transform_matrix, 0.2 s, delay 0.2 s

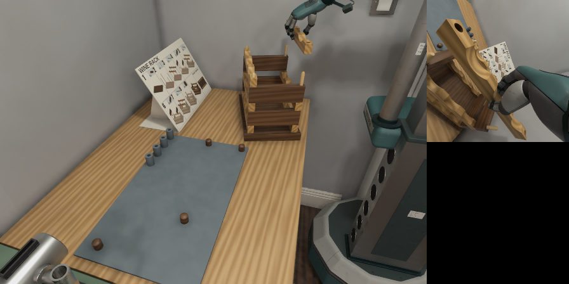R 124 496 1114, 31 13 -94, -28 96 5, 18, tips 15 29 124, 21 62 125, 4 63 125. Base. Camera -943 490 1403, 76 25 -60, 29 -96 -3
matrix: -0.909 -0.276 0.313 0.124 -0.245 0.960 0.135 0.496 -0.337 0.046 -0.940 1.114; gripper: 0.018; thumb: 0.015 0.029 0.124; index: 0.021 0.062 0.125; middle: 0.004 0.063 0.125
base: 0.000 0.000 0.000

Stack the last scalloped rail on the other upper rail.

matrix: -0.909 -0.275 0.314 0.124 -0.244 0.960 0.135 0.497 -0.338 0.046 -0.940 1.106; gripper: 0.004; thumb: 0.016 0.052 0.116; index: 0.020 0.046 0.120; middle: 0.004 0.054 0.121
base: 0.000 0.000 -0.001
